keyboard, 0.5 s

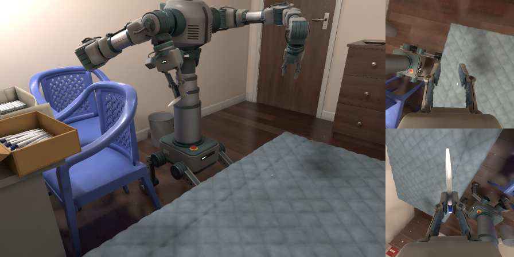R -45 237 822, 29 95 -10, -87 31 38, 9. L 431 261 1191, 12 87 48, 85 16 -51, 41. Base. Camera 691, -1 40 92, 100 2 0

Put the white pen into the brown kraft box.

R> a104 r4 s54 i2 e4 j4 x9
